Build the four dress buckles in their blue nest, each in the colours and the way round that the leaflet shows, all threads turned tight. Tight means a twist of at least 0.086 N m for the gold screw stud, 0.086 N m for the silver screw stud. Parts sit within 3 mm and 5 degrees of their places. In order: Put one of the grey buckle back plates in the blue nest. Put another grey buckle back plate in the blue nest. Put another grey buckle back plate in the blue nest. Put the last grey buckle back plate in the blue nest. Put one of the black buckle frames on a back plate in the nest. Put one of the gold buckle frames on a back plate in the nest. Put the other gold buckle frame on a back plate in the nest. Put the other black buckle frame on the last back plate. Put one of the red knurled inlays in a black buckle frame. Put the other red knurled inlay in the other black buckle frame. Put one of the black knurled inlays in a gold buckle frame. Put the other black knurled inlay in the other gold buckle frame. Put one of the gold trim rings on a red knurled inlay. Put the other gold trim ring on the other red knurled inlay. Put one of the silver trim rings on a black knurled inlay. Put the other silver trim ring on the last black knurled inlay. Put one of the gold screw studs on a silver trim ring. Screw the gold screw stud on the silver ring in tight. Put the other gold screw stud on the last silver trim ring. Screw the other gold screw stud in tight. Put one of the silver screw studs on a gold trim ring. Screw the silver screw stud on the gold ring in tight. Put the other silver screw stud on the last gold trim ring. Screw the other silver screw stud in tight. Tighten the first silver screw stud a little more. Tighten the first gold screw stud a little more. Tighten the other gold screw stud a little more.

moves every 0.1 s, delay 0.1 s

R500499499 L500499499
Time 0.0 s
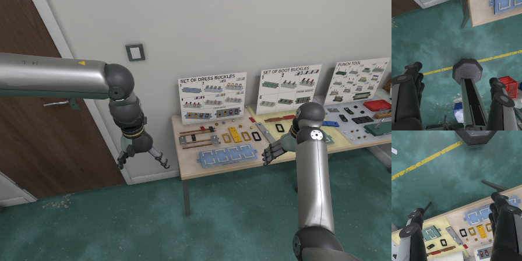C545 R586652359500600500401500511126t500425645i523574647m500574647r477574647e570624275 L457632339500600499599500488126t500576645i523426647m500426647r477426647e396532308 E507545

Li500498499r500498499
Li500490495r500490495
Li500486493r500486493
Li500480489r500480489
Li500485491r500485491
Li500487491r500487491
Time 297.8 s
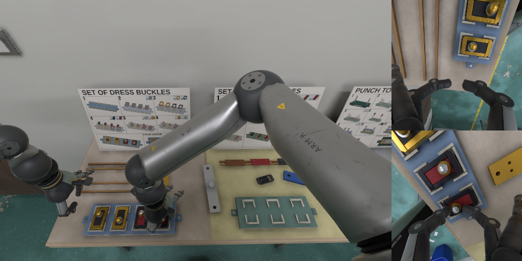C549 R472669297500600500534500594022t500480645i523602629m500519647r477602629e531557318 L401659307500600500507500400018t500519629i523397629m500483631r477399631e359557254 E497549

R501499499501483500500
hold
hold
hold
R501499499500502500500t500503500m500495499
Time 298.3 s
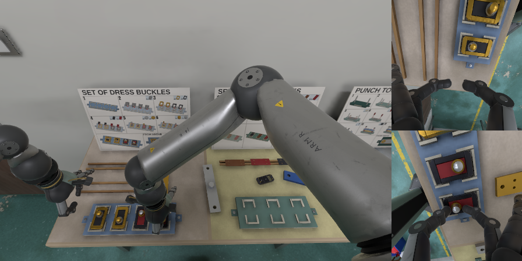C549 R472669297500600501513499599022t500480645i523602629m500519647r477602629e529554318 L401659307500600500507500400018t500519629i523397629m500483631r477399631e359557254 E497549

R500499499500503500500t500504500m500494499
Rt500504500
Rt500504500m500495500
Rt500502500m500496500
Rt500501500m500499500
Rt500503499i500497503m500495498r500497503
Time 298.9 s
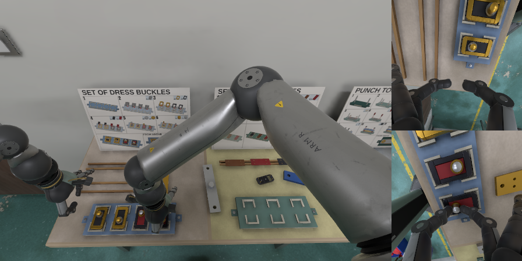C549 R472669297500600501516499599012t500483645i523602629m500513647r477602629e529554318 L401659307500600500507500400018t500519629i523397629m500483631r477399631e359557254 E497549

R501499499500502501500i500495504r500495504
R501499499500511501500t500505499i500494505m500494498r500494505
R501499499500523500500i500494505r500494505
R501499499500538500500i500494504r500494504
R501500499499549500500i500493505r500493505
R501499500499553500500
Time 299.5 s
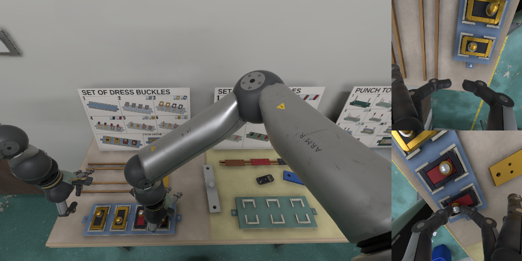C549 R472669297500600501548499588011t500484645i523595635m500513647r477595635e531558318 L401659307500600500507500400018t500519629i523397629m500483631r477399631e359557254 E497549

R501499500500554500500
R502500499500554500500
R501500499500555500500
R501499499500555500500t500504498i500499501r500499501e500506499
R501499499500554500500
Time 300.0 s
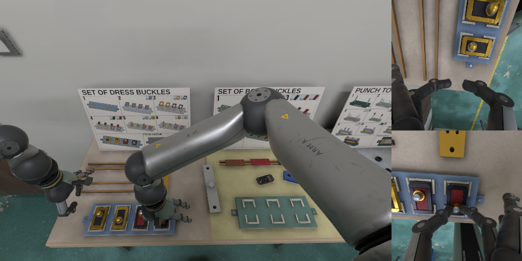C549 R472669297500600500600500506011t500484645i523590639m500513647r477590639e535568318 L401659307500600500507500400018t500519629i523397629m500483631r477399631e359557254 E497549

R501500499500554500500e499498500
R501500499500555500500e497500499
R501499499500555500500e498496500
R501499499499554500500
R500499499499554500500e501501500
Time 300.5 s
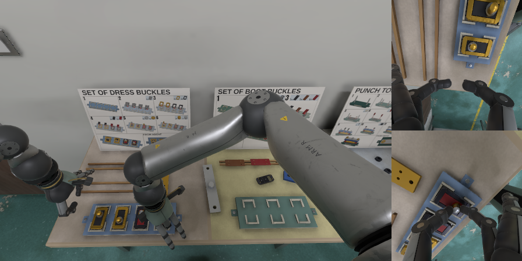C549 R472669297501600500558500418011t500484645i523589639m500513647r477589640e535568318 L401659307500600500507500400018t500519629i523397629m500483631r477399631e359557254 E497549

R500500499500554500500e500500500
R500499499500554500500e499498500
R500499499500555500500e500500500
R501499500500554500500e500499500
R501499499500554500500e501501500
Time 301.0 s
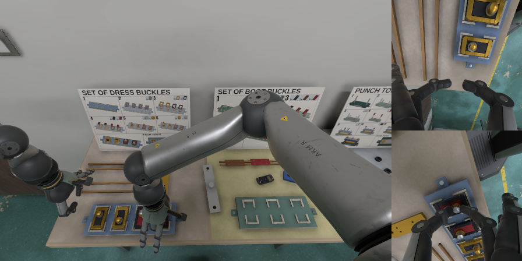C549 R472669297500600500461500408011t500484645i523589640m500513647r477589640e535568318 L401659307500600500507500400018t500519629i523397629m500483631r477399631e359557254 E497549

R501499500500554501500e499499500
R501500500499554501500e500501500
R501499500499555500500e499499500
R501499499499555500500e500500500
R501499499500555500500e499499500
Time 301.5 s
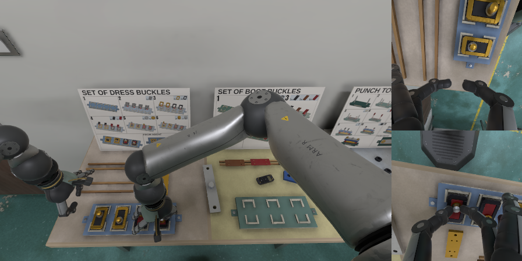C549 R472669297500600499401500484011t500484645i523589640m500513647r477589640e535568318 L401659307500600500507500400018t500519629i523397629m500483631r477399631e359557254 E497549

R501499499500552500500e500500500
R501499498500543500500
R501499498500531500500
R501500499500517501500
hold
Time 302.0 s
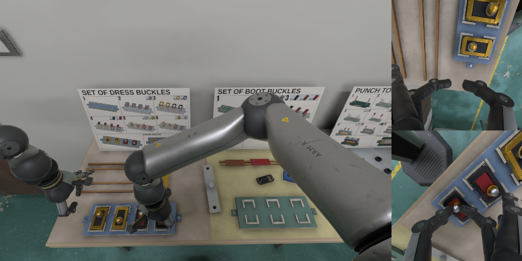C549 R472669297500600500423500564011t500484645i523589640m500513647r477589640e536570318 L401659307500600500507500400018t500519629i523397629m500483631r477399631e359557254 E497549

Rt500503499i500501499r500501499
R500499499500500500500
Rt500502499m500496498
R500498499t500501500m500499500
Rt500499500i500499501m500501500r500499501
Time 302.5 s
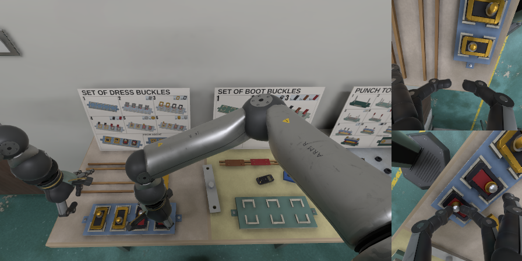C549 R472669297499600500426500567011t500484645i523590639m500512647r477590639e537570318 L401659307500600500507500400018t500519629i523397629m500483631r477399631e359557254 E497549

R501498499i500499501r500499501
R502496499t500499500m500501500 L503499499500501500500
R505486499t500499500m500501500e501485503 L513499497500504500500
R512478499500501500500t500497500m500503500e505472506 L526499495500509500500
R533480498500503500500t500495500i500505497m500507500r500505497e525476509 L541500493500515500500
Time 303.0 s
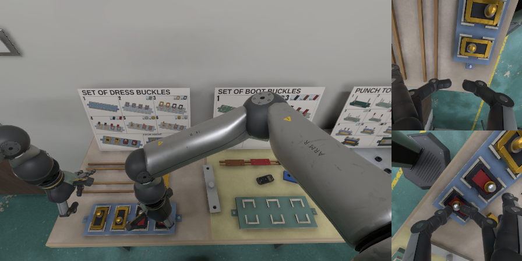C549 R472666297499600500426500567014t500482645i523589640m500514647r477589640e537568319 L403659306501600500505500400018t500519629i523397629m500483631r477399631e360557255 E497549

R553487498500505500500t500496500i500509493m500506500r500509493e546487510 L554500492500520500500
R564494498500506500500i500509493r500509493e557493508 L561500491500522501500
R566498498500506500500i500504497r500507494e558496503 L562500490500523501500
R564499497499506500500r500508493e560497498 L560501490500523500500e532505548
R563499497499506499500i500504497r500506495e563496493 L560501489500523499500e539500551
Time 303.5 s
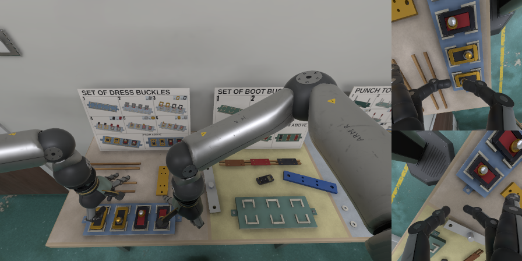C549 R498660296499600500432499574025t500478645i523596635m500520647r477596635e560560323 L430660302500600500470500405018t500519629i523397629m500483631r477399631e369560275 E497549

R563499497500506499500i500504496e564496488 L560500490500523500500e547499552
R559499497500506500500i500504496r500504496e562495483 L560500490500522500500e555494550
R548499497500505500500r500502498 L559501490500522500500e560495545
R533499498r500502498 L553503491500520500500e555502534
R516499498500501499500r500503497 L537509493500514500500e539509521
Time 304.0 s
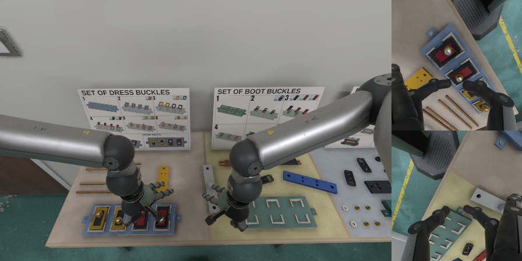C549 R529660296499600500441499580025t500478645i523598634m500521647r477600631e593557316 L461661297500600500433500426018t500519629i523397629m500483631r477399631e395559302 E497549

R504499499 L519513496500507499500
L506510497500503499500
hold
hold
hold
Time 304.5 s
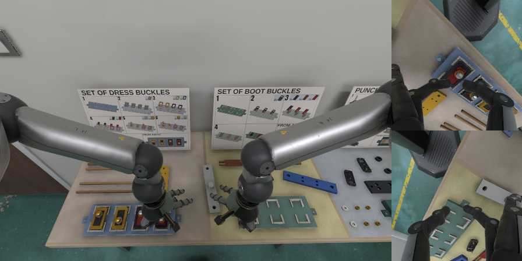C549 R534660295500600500441500581025t500478645i523597634m500521647r477600631e597557314 L473665295500600500423500437018t500519629i523397629m500483631r477399631e407563308 E497549

L499506499
L497513499
L497515499
L498512499
hold
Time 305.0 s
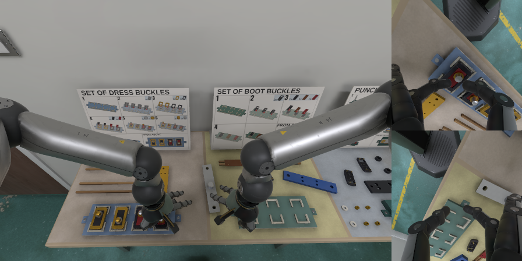C549 R533660296500600500441500581025t500478645i523597634m500521647r477600631e597557314 L472669296500600500423500436018t500519629i523397629m500483631r477399631e406566307 E497549

L500501499
hold
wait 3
L499500499
hold
hold
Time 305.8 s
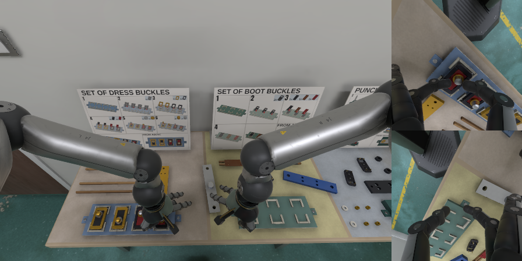C549 R533660296500600500441500581025t500478645i523597634m500521647r477600631e597557314 L471671295500600500423500436018t500519629i523397629m500483631r477399631e406567307 E497549

hold
L500499499500501500500t500496500m500503500r500498498
L500498499500503500500t500495500m500505500
Lm500505500
Lt500496500m500505500
Lt500496500m500505500
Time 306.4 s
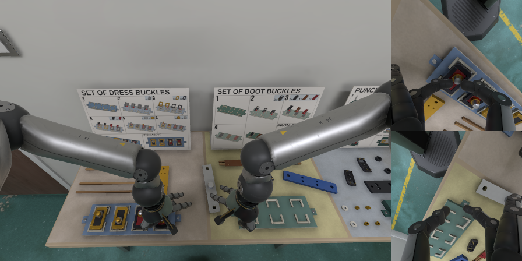C549 R533660296500600500441500581025t500478645i523597634m500521647r477600631e597557314 L471671295500600500421500438011t500515629i523397629m500487631r477400631e406567307 E497549

L500500499500502500500t500501500m500501500
L501500499500510500500t500496496i500502501m500509494r500499499
L501500499500519500500t500490493i500505504m500517488r500502501
L500500498500529500500t500486490i500506505m500522483r500505504e504492503
L500499498500536500500i500506505m500522484r500506505
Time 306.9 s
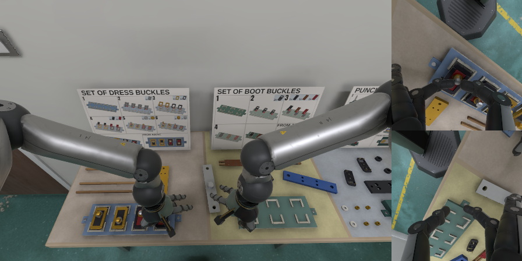C549 R534660296500600500441500581025t500478645i523597634m500521647r477600631e597557314 L471671295500600499413500451009t500515629i523400631m500489631r477402633e406566307 E497549

L500499498500539501500t500485491i500506505m500523484r500505503
L500499498500539501500t500485490i500507505r500503502
L500499498500540500500i500507504r500502502
L500500498500540500500i500507504r500506503e503491503
L500500498500539500500i500507504r500504502
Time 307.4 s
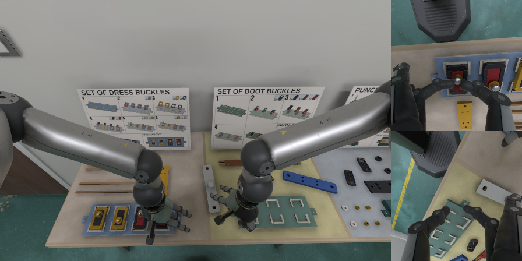C549 R533660296500600500441500581025t500478645i523597634m500521647r477600631e597557314 L471671295500600499402500520008t500515629i523410639m500489631r477409639e409562309 E497549

L500499498500538500500i500507504r500501500
L500499498500533500500i500507504
L499500498501525500500
L500500499501514500500i500504502m500523483
L500499499500505500500
